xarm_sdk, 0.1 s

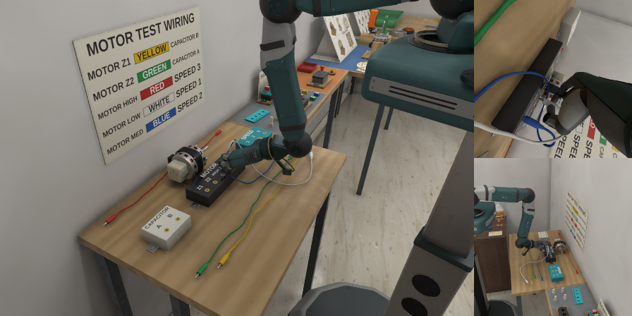R 500 193 915, 88 -20 -43, 22 98 0, 0, tips 18 35 106, 18 56 108, 7 45 62. Camera -113 794 1492, 57 -60 -56, -72 -69 0
arm.set_servo_cartesian([499.9, 193.0, 914.5, 179.7, 64.6, 167.0])
arm.set_gripper_position(4)
arm.move_thumb(18.4, 35.2, 106.2)
arm.move_index(18.5, 56.4, 108.2)
arm.move_middle(6.6, 44.9, 62.3)

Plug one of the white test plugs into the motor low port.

arm.set_servo_cartesian([499.3, 193.9, 910.4, 179.7, 64.6, 167.2])
arm.set_gripper_position(0)
arm.move_thumb(19.5, 40.5, 104.0)
arm.move_index(19.5, 51.1, 105.0)
arm.move_middle(6.6, 44.9, 62.2)
